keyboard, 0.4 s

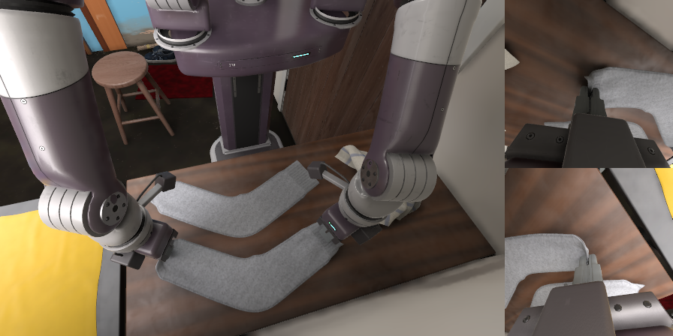R -162 474 97, 8 100 -2, -96 8 28, 2. L 164 475 132, -7 100 -5, -84 -9 -53, 6. Base. Camera 643, 1 86 51, 100 -2 0

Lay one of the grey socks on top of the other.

R> a24 r55 w31 k2 q1 l10 x2 L> a7 r57 w44 k6 q2 j8 x5
